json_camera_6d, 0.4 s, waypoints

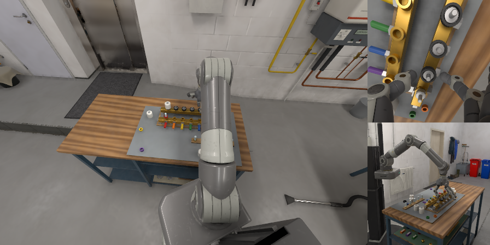R 121 -112 1059, 0 63 78, -17 -77 62, 46, tips 0 -36 176, 30 119 162, 0 33 178, -30 119 162. Base. Head -22 51. Camera 862, 0 -63 -77
{"arm": {"position": [0.121, -0.112, 1.059], "rotation": [-0.985, 0.133, -0.107, -0.171, -0.766, 0.620], "gripper": 0.046, "thumb": [0.000, -0.036, 0.176], "index": [0.030, 0.119, 0.162], "middle": [0.000, 0.033, 0.178], "ring": [-0.030, 0.119, 0.162]}, "base": [0.000, 0.000, 0.000], "head": [-0.390, 0.886]}

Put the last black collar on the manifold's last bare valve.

{"arm": {"position": [0.139, -0.065, 0.986], "rotation": [-0.980, -0.151, 0.126, 0.197, -0.758, 0.622], "gripper": 0.048, "thumb": [0.000, -0.037, 0.176], "index": [0.030, 0.124, 0.157], "middle": [0.000, 0.034, 0.178], "ring": [-0.030, 0.125, 0.157]}, "base": [0.000, 0.000, 0.000], "head": [-0.390, 0.886]}
